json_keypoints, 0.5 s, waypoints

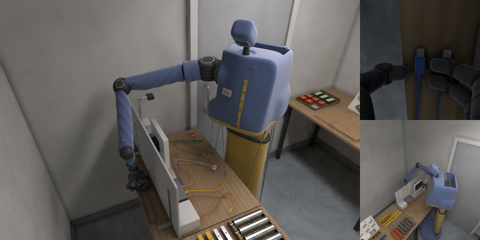R 628 -415 9, -12 -1 -99, -83 55 10, 30, tips 0 -28 158, 15 24 160, -15 24 160. Base. Camera 1395 585 1389, -64 -52 -56, -62 79 -3
{"arm": {"points": [642.2, -414.3, 128.5, 648.7, -429.3, 7.0, 606.9, -401.6, 11.8], "thumb": [0.0, -28.4, 158.4], "index": [15.2, 24.3, 159.9], "middle": [-15.2, 24.5, 160.1]}, "base": [0.0, 0.0, 0.000]}

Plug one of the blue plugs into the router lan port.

{"arm": {"points": [642.1, -413.5, 122.0, 641.7, -423.2, 1.3, 615.0, -405.7, 4.2], "thumb": [0.0, -19.6, 155.9], "index": [15.2, 19.5, 158.2], "middle": [-15.2, 19.2, 157.7]}, "base": [-0.1, 0.1, 0.000]}
